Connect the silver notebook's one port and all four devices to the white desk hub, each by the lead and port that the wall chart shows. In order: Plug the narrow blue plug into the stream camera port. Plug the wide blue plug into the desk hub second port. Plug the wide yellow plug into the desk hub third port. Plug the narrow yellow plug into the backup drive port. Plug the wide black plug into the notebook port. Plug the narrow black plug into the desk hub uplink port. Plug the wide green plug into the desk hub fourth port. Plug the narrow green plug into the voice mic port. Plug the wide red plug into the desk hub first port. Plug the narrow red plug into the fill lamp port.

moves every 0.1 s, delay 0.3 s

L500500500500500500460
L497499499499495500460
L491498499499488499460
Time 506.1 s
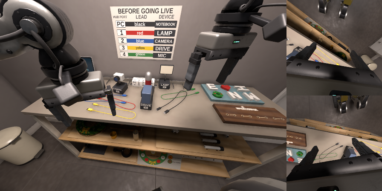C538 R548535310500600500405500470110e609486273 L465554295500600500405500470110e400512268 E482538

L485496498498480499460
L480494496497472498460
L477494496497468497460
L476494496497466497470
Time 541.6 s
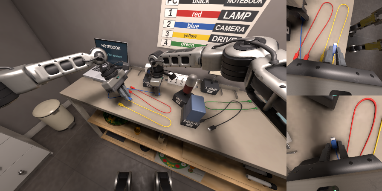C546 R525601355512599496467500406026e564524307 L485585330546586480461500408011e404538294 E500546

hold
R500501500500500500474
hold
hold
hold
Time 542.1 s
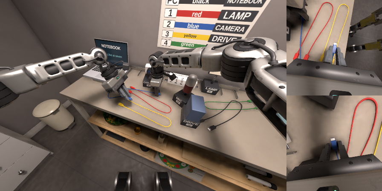C546 R525602355511599496467500406026e564524307 L485585330546586480461500408011e404538294 E500546

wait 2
R501489500500499500500 L500487501500495500500
R502476500500497500500 L500472501500490500500
R506461502500491500500 L500456500500485500500e491477496
R511454504500484500500 L500446499500481500500e489472494
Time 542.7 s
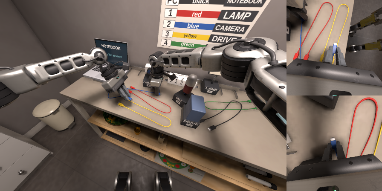C546 R525602355511599496467500406015e564524307 L485585330546587480461500408011e404538294 E500546

R516449506500477500500 L500440499500479500500
R520448506500471500500 L500438499500479500500
R525452508500468500500 L500437500500479500500
R531460511500468499500 L501438501500478500500
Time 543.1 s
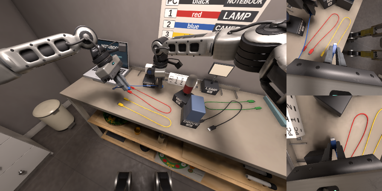C546 R528585356512599498484500401015e568516305 L485565330549587493485500401011e401529292 E500546

R539473514500468499500 L506440505499476500500e508464499
R546484516500468500500 L513445511499475499500
R549497517499468500500 L528461522500474500500
R546509516500468500500e522507493 L539480532500473500500
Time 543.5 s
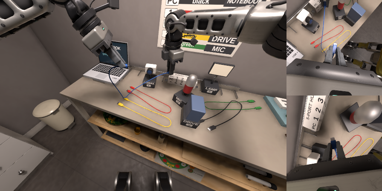C546 R540565360511599504531500405015e577507302 L485538331549587509518500402011e400516290 E500546

R533527512500468500500 L542505535500472500500
R519540507500468500500 L537526531501472500500
R507547502500472499500 L523546521501474500500
R501546500501478500500 L510558510501476499500
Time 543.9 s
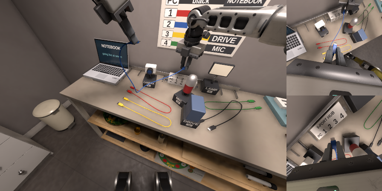C546 R560566367508599508571500429015e587508298 L497524341542587526554499416011e412502294 E500546

R499537498501487500500 L503564503501477499500
R498526497500494500500 L501564500500478500500
R499517498 L500561499500479500500
R499511498 L499557499500480500500e513516508
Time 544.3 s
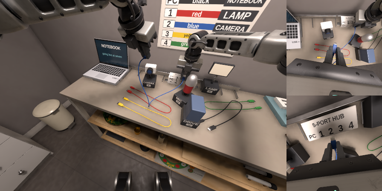C546 R563585368505599511592500460015e592517298 L506543348529586541582500442011e423503300 E500546

R499507498 L500545499500484499500
R500504499 L500531500500489500500
R500502500 L500516500499494500500
R500501500 L500505500
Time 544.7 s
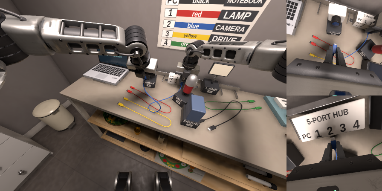C546 R563592367504599511593500463015e592521298 L506569348515586548595500470011e428511303 E500546

hold
hold
hold
hold
